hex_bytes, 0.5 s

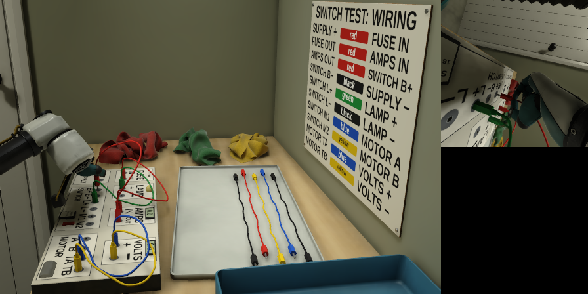R -306 424 1081, 47 53 71, -84 0 55, 0, tips 18 37 106, 19 52 108, 7 45 62, -10 43 56, -22 42 51. Base. Camera 503, 0 31 95, 100 0 0

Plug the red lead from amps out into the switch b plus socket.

8667E984F800800800FFF80B8417DF8067CF7E1800800800800800800800800800800800800
